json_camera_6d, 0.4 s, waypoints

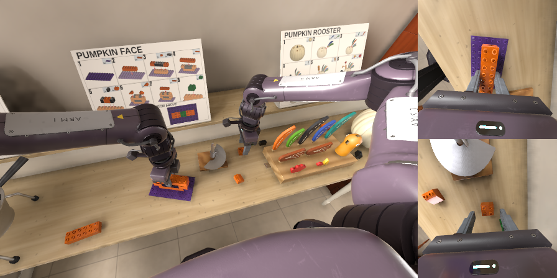R 151 32 707, 0 65 76, -11 -76 65, 56. L -139 142 586, 0 64 77, 14 -76 64, 31. Base. Camera 606, 0 -65 -76
{"right": {"position": [0.151, 0.032, 0.707], "rotation": [-0.994, 0.082, -0.069, -0.108, -0.757, 0.645], "gripper": 0.056}, "left": {"position": [-0.139, 0.142, 0.586], "rotation": [-0.990, -0.107, 0.091, 0.140, -0.758, 0.637], "gripper": 0.031}, "base": [0.000, 0.000, 0.000]}

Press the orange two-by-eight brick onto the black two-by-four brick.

{"right": {"position": [0.150, 0.032, 0.707], "rotation": [-0.994, 0.083, -0.069, -0.108, -0.757, 0.645], "gripper": 0.056}, "left": {"position": [-0.139, 0.146, 0.590], "rotation": [-0.991, -0.101, 0.087, 0.134, -0.760, 0.635], "gripper": 0.000}, "base": [0.000, 0.000, 0.000]}
